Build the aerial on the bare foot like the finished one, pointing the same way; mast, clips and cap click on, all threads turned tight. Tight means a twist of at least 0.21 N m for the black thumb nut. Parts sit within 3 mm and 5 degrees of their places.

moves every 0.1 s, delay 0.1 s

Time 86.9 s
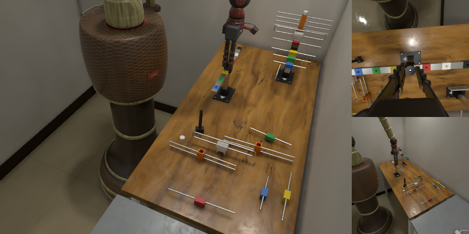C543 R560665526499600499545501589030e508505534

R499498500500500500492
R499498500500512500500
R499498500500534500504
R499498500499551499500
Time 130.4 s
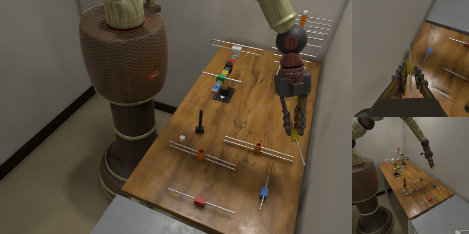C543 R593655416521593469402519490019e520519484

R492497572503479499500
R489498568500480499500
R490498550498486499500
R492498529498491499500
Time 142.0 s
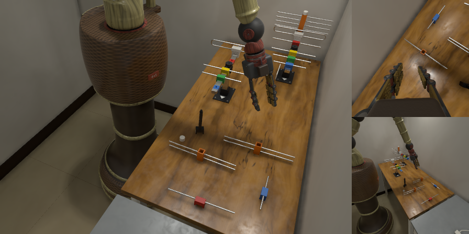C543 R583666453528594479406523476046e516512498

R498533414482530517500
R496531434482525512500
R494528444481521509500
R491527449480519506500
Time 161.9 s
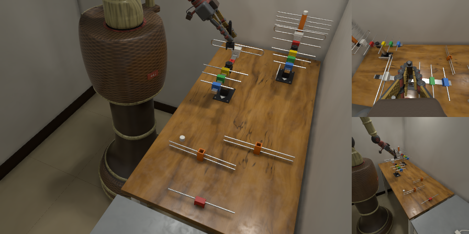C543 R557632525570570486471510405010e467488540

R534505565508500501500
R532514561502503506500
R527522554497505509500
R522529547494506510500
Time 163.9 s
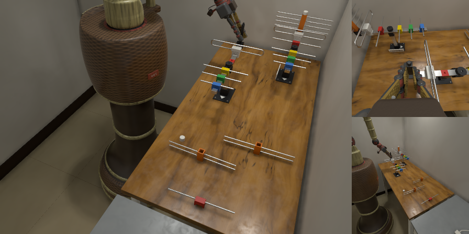C543 R579656567555580474456501410010e507502570

R499504500
R499503500
R498504499
R498504499
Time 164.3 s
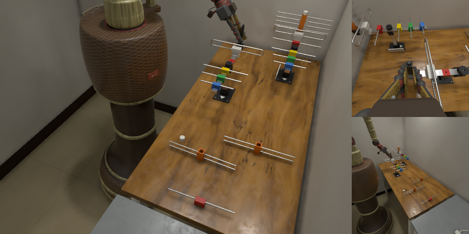C543 R579658567554580474456501410010e508504570

R497504499
R497504499500500501500
R496506498
R496508498
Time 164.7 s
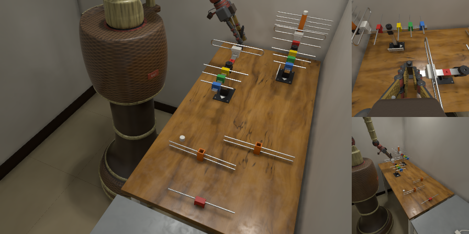C543 R579659567555580474456501410010e509505571

R495511497500500502500
R494513497
R494515496
R493516495500500503500
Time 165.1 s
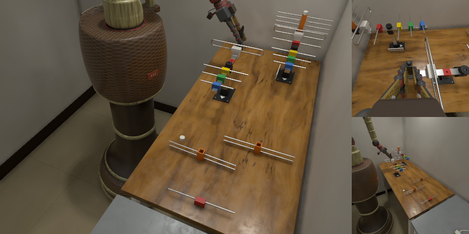C543 R579659567555580474456501410010e510506571

R492518494
R491520494501500504500
R500499499500500500500
hold
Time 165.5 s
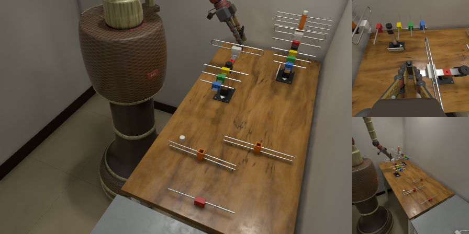C543 R579660567555579474456501410010e510506571

hold
hold
hold
hold
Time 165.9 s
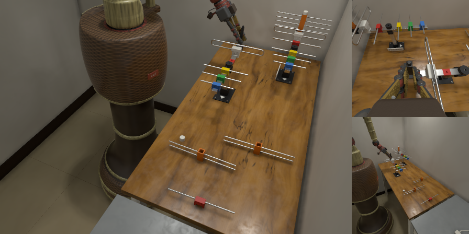C543 R579659567554580474456501410010e509505571

R499498499
R499497499
hold
R499496500
hold
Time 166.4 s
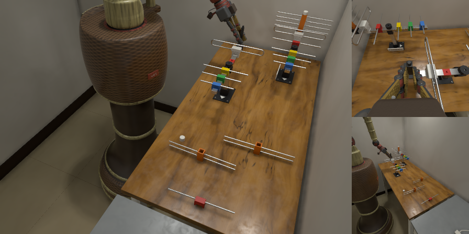C543 R579659567554580474456501410010e509505571

hold
R498498500
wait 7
R498498500500500500513
hold
hold
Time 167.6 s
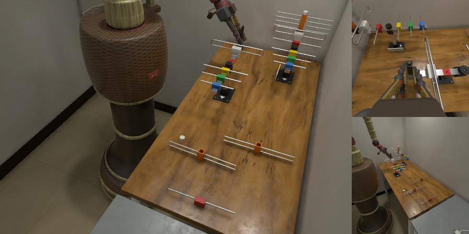C543 R579659567554580474456501410010e509505571

hold
hold
R499499500
hold
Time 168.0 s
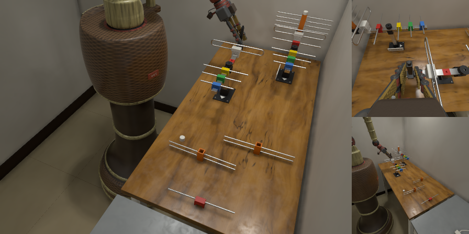C543 R579659567554580474456501410023e509505571

hold
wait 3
R497498499
hold
R497498499
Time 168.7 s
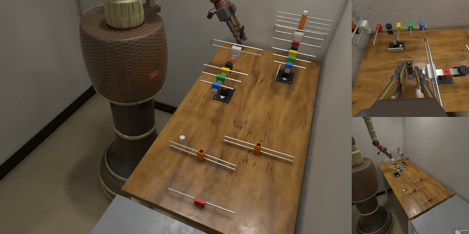C543 R579659567554580474456501410023e509505571

hold
hold
R499497500
R499489500
R500479500
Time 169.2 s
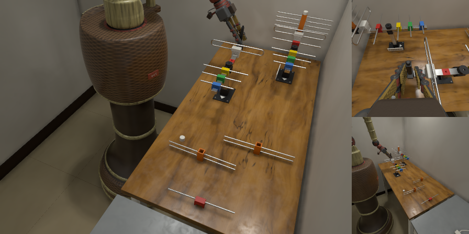C543 R578659567554580474456501410023e509505571

R500468500
R499461500
R499458500
R499459499
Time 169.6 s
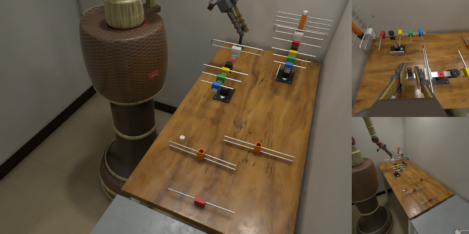C543 R578646567555580474456501410023e503497568

R499462495
R499467490
R499477478500501500500
R499487465499503499522
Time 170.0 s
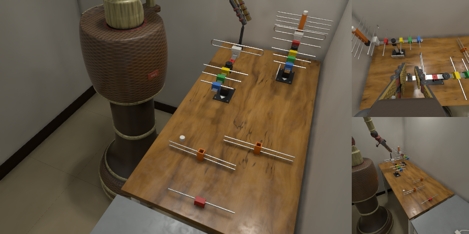C543 R579632564555580474456501410023e494487563

R499496448499504499500
R499500436499505499500
R498502428499505499500
R498502426499504499500
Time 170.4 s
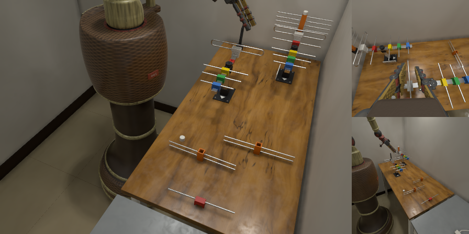C543 R579631542554579471451501413030e492485554

R498503426499503499500
R497503426499503499500
R495505427
R493506427499501499500
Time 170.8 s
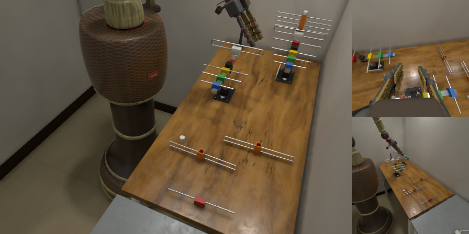C543 R579633513553579469448501414045e491487541

R489509427498500498500
R484512429
R481515434499499499500
R479516438499499499500
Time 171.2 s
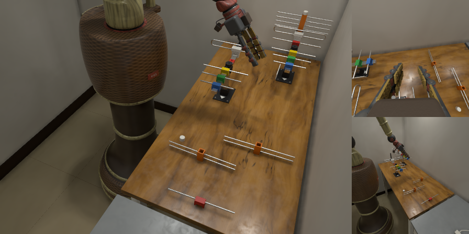C543 R575638484555578468448501414045e488493528

R476519439498498499500
R472521438498498498500e502521459
R469525438499498499500e503521453
R466526439499498499500
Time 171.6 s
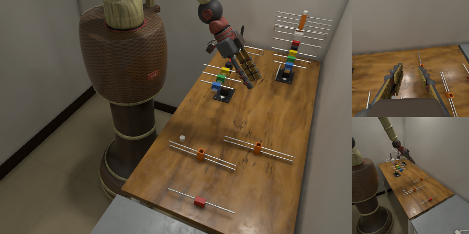C543 R566646459557576469451501413045e486501514

R463527442499497499500
R460529445499497498500
R459530447499498498500
R458531448499498499500
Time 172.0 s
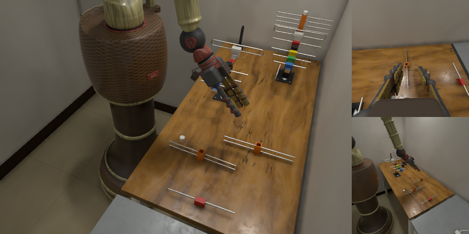C543 R552658436559575471455501411045e485509493

R457532449498498499500
R456533450498498499500
R456533451499498499500
R456532451
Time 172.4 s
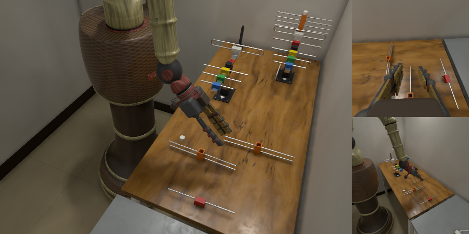C543 R536671415562574472459501409045e478522473

R456532451499499500500
R457532452
R459530455499499500500
R464527459499500499500
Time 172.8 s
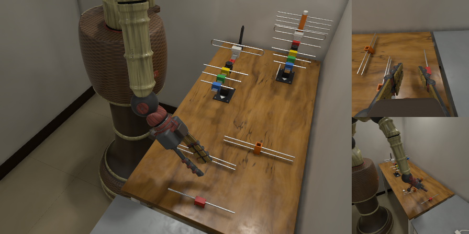C543 R520683397563573474461501408045e467536456

R472520469
R481513480
R491505490
hold
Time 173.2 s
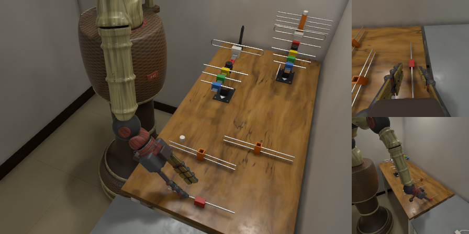C543 R508693383564572474461501408045e458548447

hold
hold
hold
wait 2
R501498502
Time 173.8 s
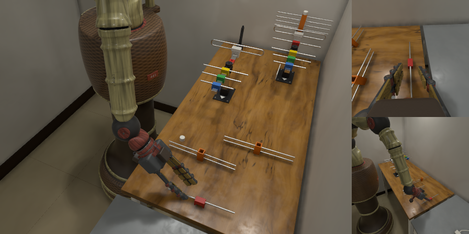C543 R508693382563573473461500408045e458549446

R502498503
hold
hold
hold
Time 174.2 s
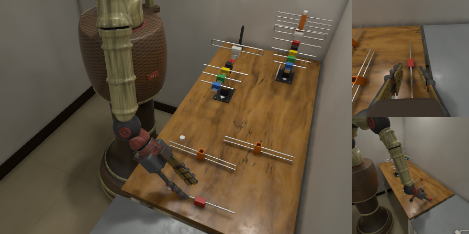C543 R508693382563573473461500408045e458549447

R503503499499500500500
R507508497499500501500
R513515495
R515517493500500500491
R514516494
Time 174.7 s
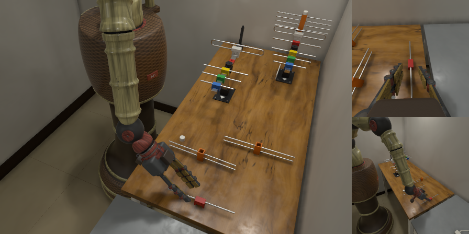C543 R511697381563573473461500408045e460552446

R510511497
R506504499
hold
hold
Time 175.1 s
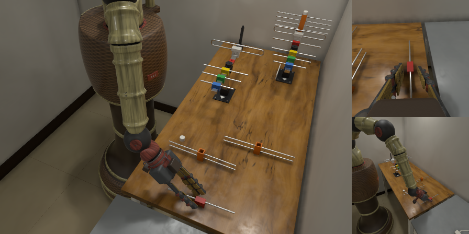C543 R515702379563573473461500408042e463558444

R499498502499500501472
hold
R500498501500500500500
hold
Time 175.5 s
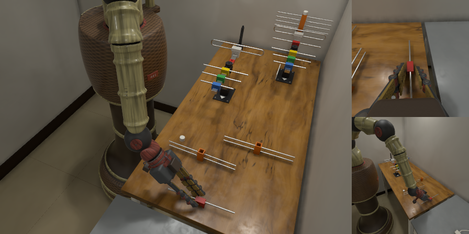C543 R515703379563573473461499408026e464558444

R500498501
hold
hold
hold
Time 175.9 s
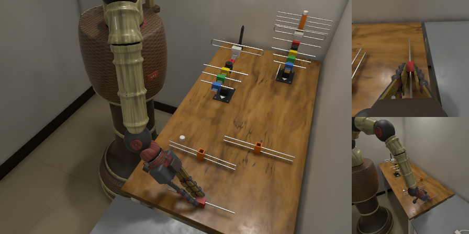C543 R515703379563573473461500408019e463558444

hold
hold
R500490503
R501480506
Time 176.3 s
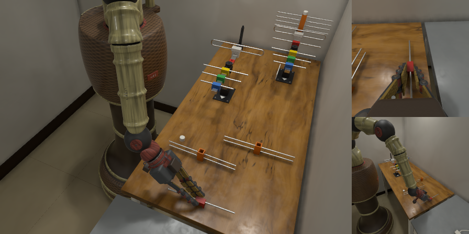C543 R515703379563573473461500408019e463558444

R505467515499502500500
R508458527500503500500
R512451539500504500500
R514448546500504500500
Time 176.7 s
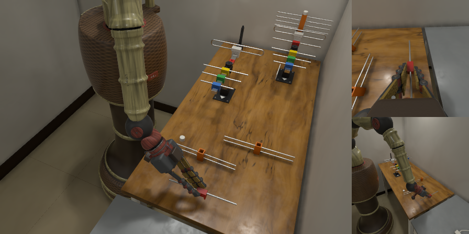C543 R516694382562573471459499409019e465547449

R516449552500505500500e513449542
R517451554501506500500e513452546
R518456557501506500500e513457548
R518460560501505499500e513461549
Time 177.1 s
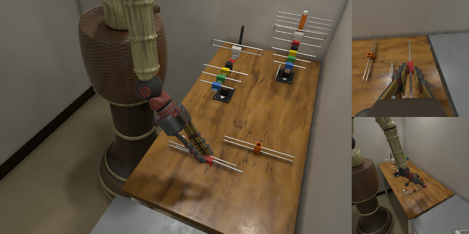C543 R522672403559573466451498413019e469525466

R519469564501504499500e513468550
R520474567501504500500
R521481569500503500500
R521485570500503500500
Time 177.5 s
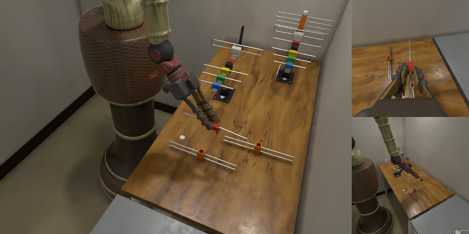C543 R529659428557573462445499416019e473511488

R521490570
R521491570501501499500
R520491569
R520491569
